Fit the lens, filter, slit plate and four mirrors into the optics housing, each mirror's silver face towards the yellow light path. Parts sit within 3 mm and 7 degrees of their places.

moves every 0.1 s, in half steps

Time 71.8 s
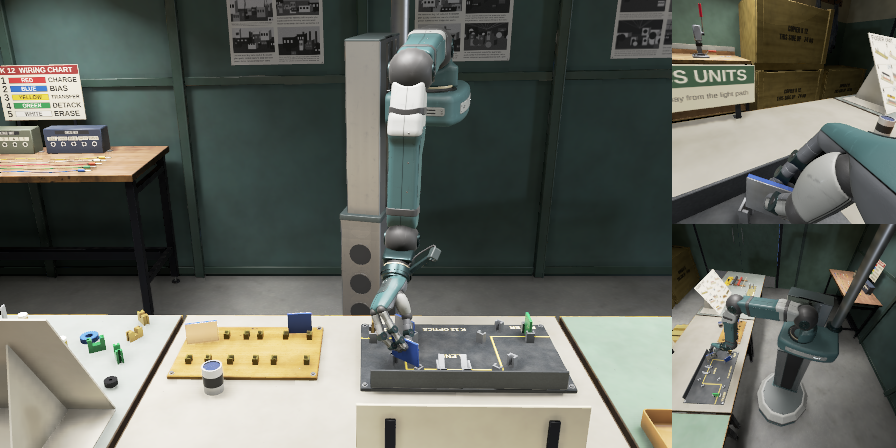C521 R530663519534580450421495439002t515536624i521552626m504553625e538539586

R499508503
R502510499
R505512496
R505516496
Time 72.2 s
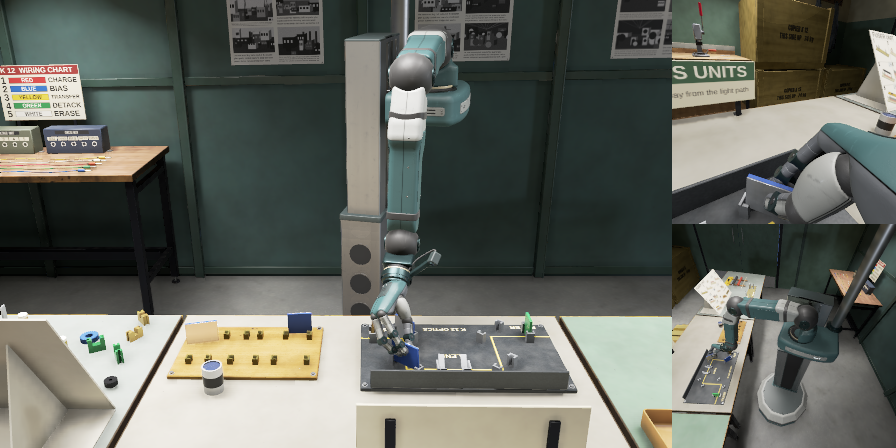C521 R530665519534579450421495439002t515535624i521552626m504553625e539542586

R501518497
R500514500m500498499
hold
hold
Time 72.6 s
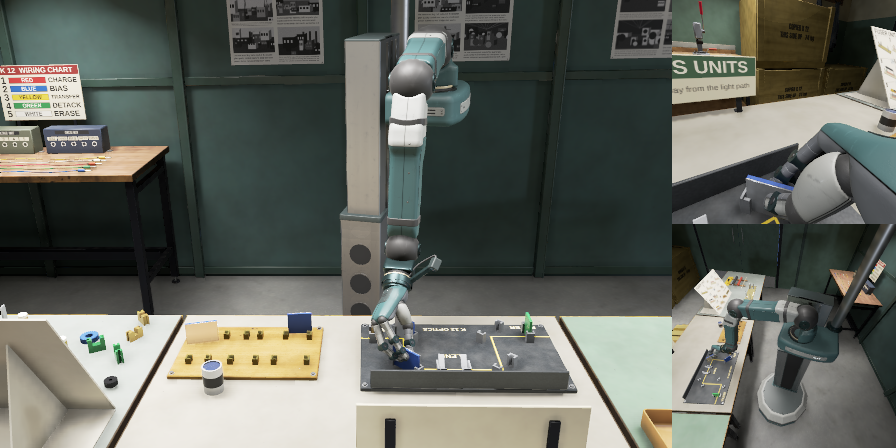C521 R530668519534579450421495439002t515535624i521552626m504553625e539544586

Rt501507498i500495498
Rt500503500i500498500m500499500
Rt500499500i500501500m500501500
Rt500497500i500503500m500503500
Rt500495500i500505500m500505500
Rt500491500i500514500m500510500
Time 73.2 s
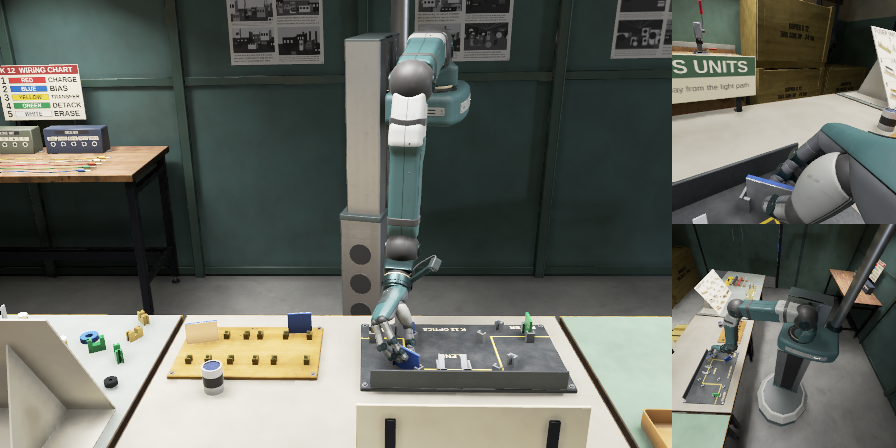C521 R530668519534579450421495439008t515532624i521555626m504556625e539544586

Rt500496500i500510499
Rt500499500
Rt500502500i500501500
hold
hold
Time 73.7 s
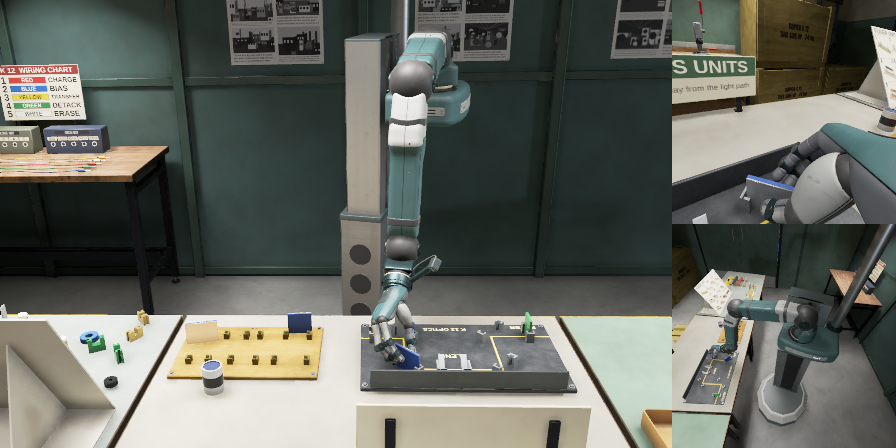C521 R530668519534579450421495439020t515529624i521565626m504564625e539545586

R500486500t500493500i500507500m500507500
R500468500
R504446498501498502500
R509432496502496504500
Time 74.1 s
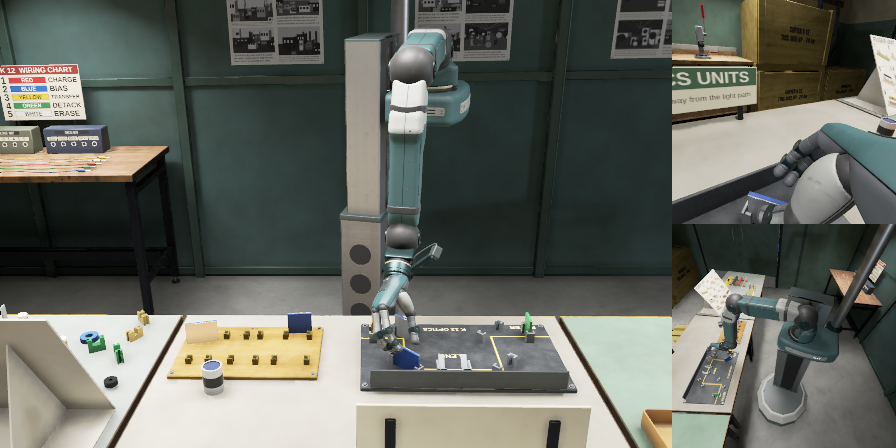C521 R531659519534580450422494438034t515523624i521571626m504571625e539538586

R522442491506488508500
R539462484508480514500
R561480475513470521500
R576492469517460525500
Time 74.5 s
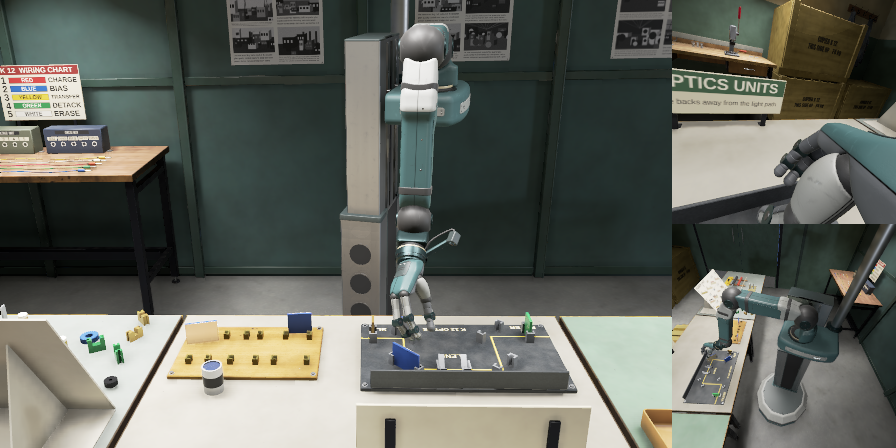C521 R541652515531587463436491424034t515522624i521572626m504571625e544527585

R585496465517454530500
R591498464517452532500
R594498465517450532500
R592500466515452531500
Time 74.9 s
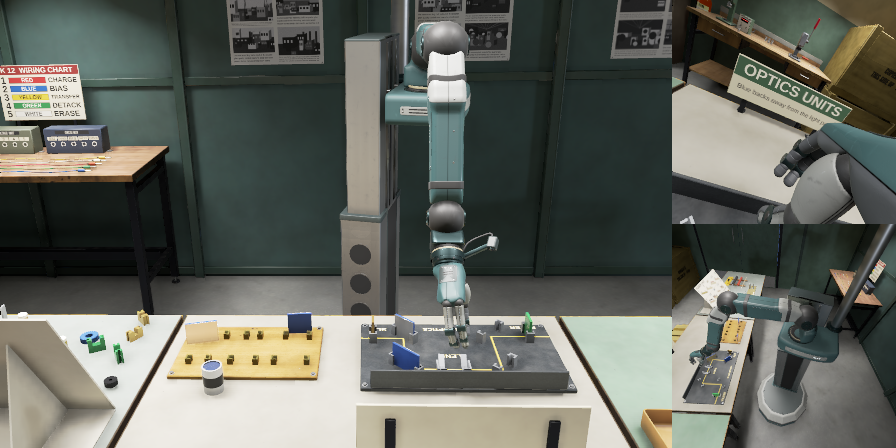C521 R559652508518597485470490405034t515522624i521572626m504571625e555526584

R579510472511458526500
R564520478508466520500
R546520485505476513500
R529516492503486507500
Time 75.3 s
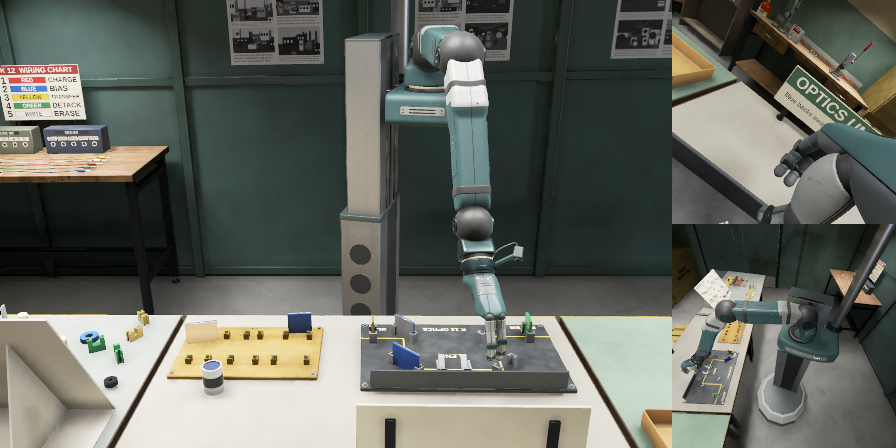C521 R571656504507600493494494400034t515522624i521572626m504571625e563531583

R514508496502494504500
hold
hold
hold
B499500500
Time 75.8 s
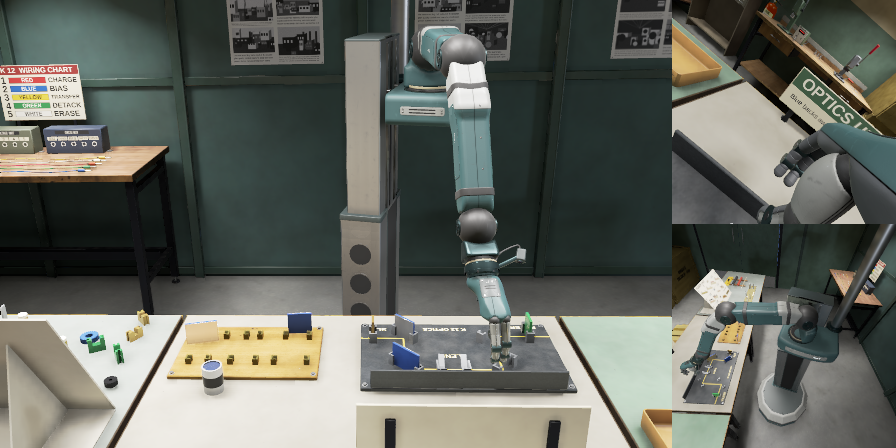C521 R572657504506600494496494400034t515522624i521572626m504571625e564532583

B494500501
B488500501
B482500501
B476500501
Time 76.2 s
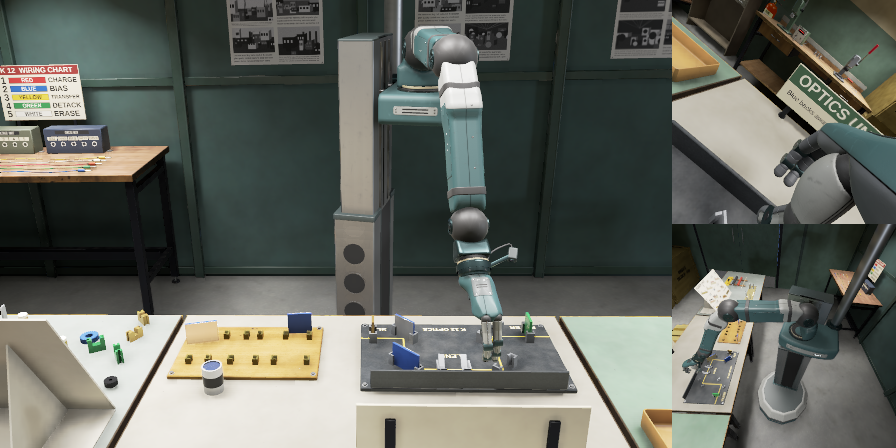C521 R567657506507600494497494400034t515522624i521572626m504571625e560532585

B469500502
B464500503
B459500503
B454500504
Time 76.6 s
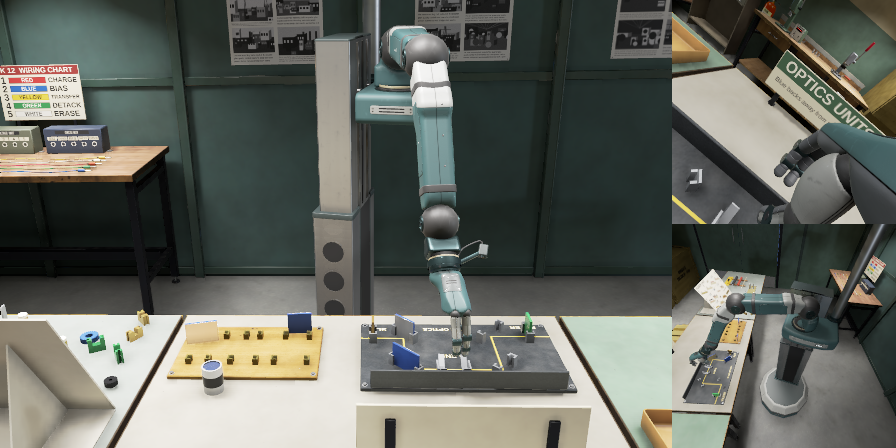C521 R553657511507600494498494400034t515522624i521572626m504571625e546532589

B449500505
B445500506
B441500507
B437500508
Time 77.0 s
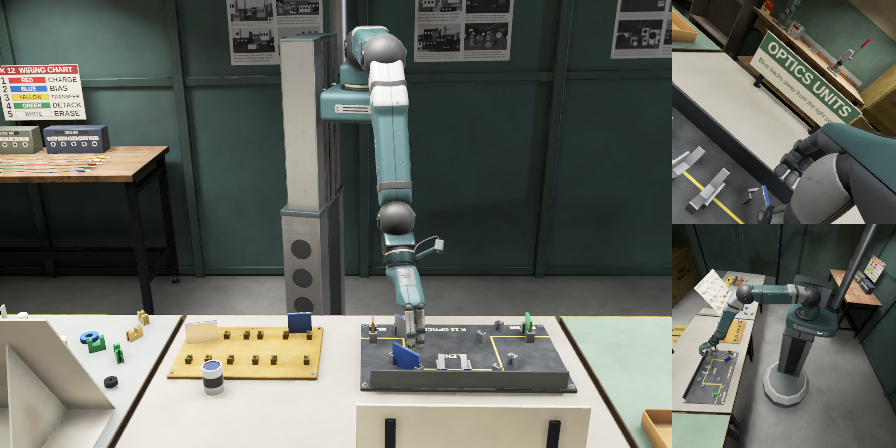C521 R532657518507600494499494400034t515522624i521572626m504571625e524532596

B434499508
B432499508
B431500507
B430500506
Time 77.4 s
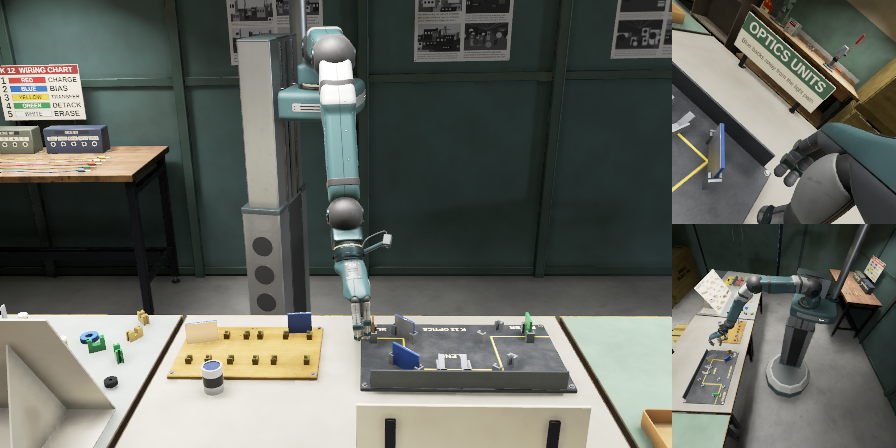C521 R506657526507600495502494400034t515522624i521572626m504571625e497532604

B428499509
B428499509
B429500507
B429500507
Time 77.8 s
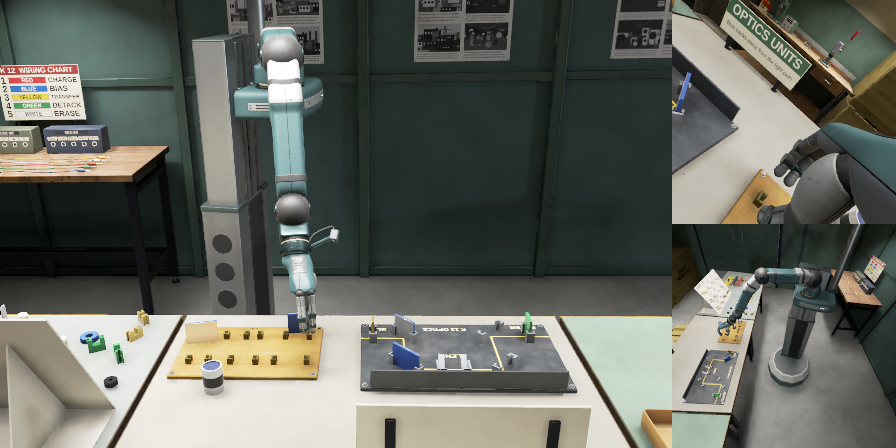C521 R479657534507600495504494400034t515522624i521572626m504571625e468532611

B431499509
B433499508
B435500506
B438500506
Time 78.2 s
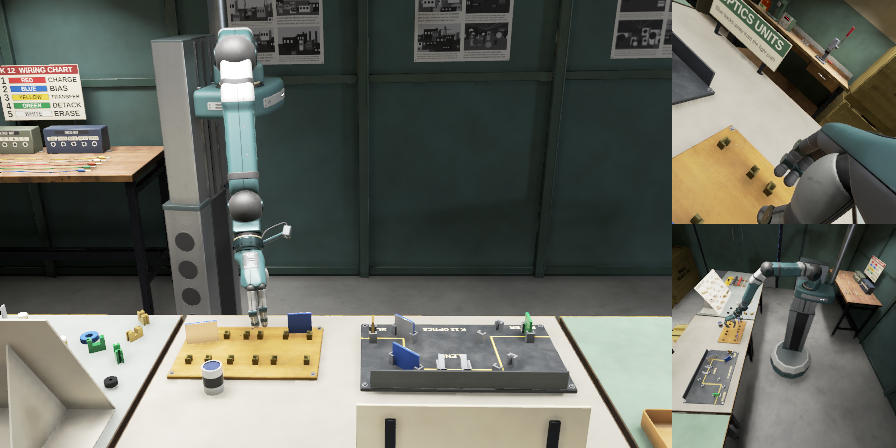C521 R454657541507600495506494400034t515522624i521572626m504571625e441532618

B442500507
B446500507
B450500506
B454500506
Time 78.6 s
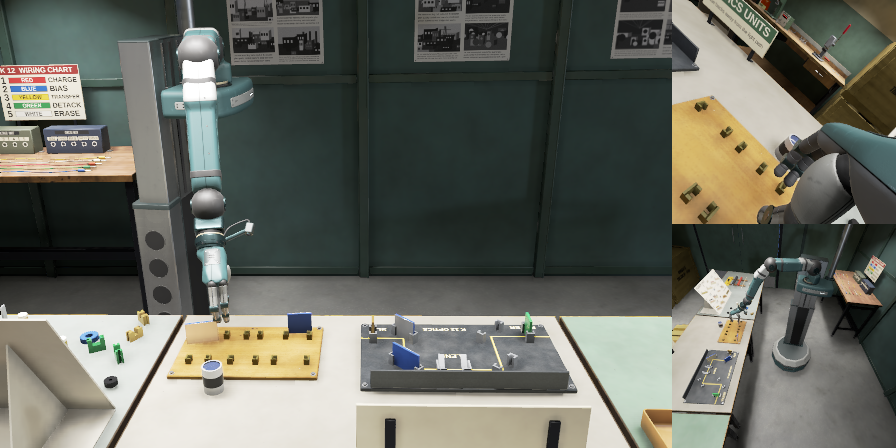C521 R434657546507600495508494401034t515522624i521572626m504571625e419532623

B459500505
B465500504
B471500503
B477500503
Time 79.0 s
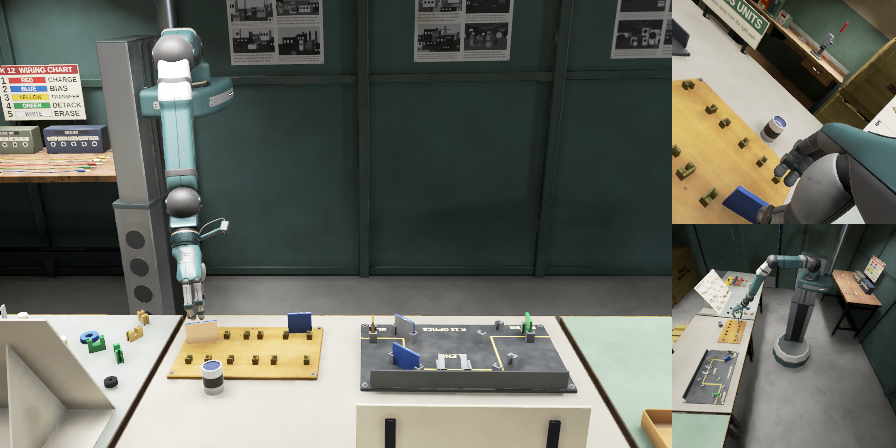C521 R421657548507600495509494401034t515522624i521572626m504571625e404532626

B483500503
B489500502
B495500501
hold
